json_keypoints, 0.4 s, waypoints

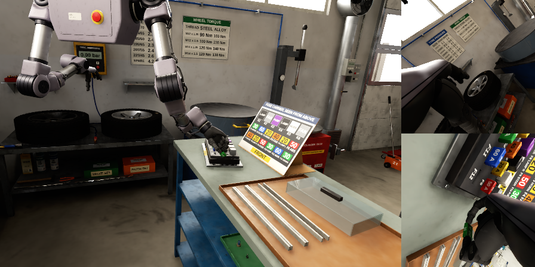R 69 -528 85, -74 -52 -42, 67 -54 -51, 14, tips 14 26 108, 22 64 110, 5 45 63, -12 43 56, -28 40 51. L 408 288 310, 47 8 -88, -88 10 -46, 96, tips 15 12 123, 26 -105 124, 5 -106 125, -16 -106 122, -40 -102 103. Base. Camera -1002 -587 508, 94 15 -29, 17 -98 5
{"right": {"points": [157.9, -465.8, 135.5, 57.4, -519.3, 93.8, 79.9, -537.5, 76.5], "thumb": [13.9, 26.0, 108.1], "index": [22.4, 64.2, 109.8], "middle": [5.0, 45.2, 63.4], "ring": [-11.8, 43.1, 56.1], "little": [-27.7, 40.1, 51.4]}, "left": {"points": [351.2, 278.5, 415.2, 356.8, 294.0, 283.0, 458.9, 282.3, 336.8], "thumb": [15.0, 12.0, 123.1], "index": [25.9, -105.4, 124.4], "middle": [5.0, -106.2, 125.3], "ring": [-16.1, -106.3, 121.7], "little": [-39.7, -102.0, 103.2]}, "base": [0.0, 0.0, 0.000]}

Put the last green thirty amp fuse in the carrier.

{"right": {"points": [157.3, -446.8, 128.5, 65.0, -519.2, 101.3, 77.2, -526.7, 87.3], "thumb": [15.6, 34.7, 105.1], "index": [21.5, 54.4, 105.4], "middle": [5.0, 45.1, 63.8], "ring": [-11.6, 42.8, 56.5], "little": [-27.5, 39.9, 51.9]}, "left": {"points": [351.2, 278.4, 415.2, 356.8, 293.8, 282.9, 458.9, 282.1, 336.8]}, "base": [-0.1, -0.1, 0.000]}
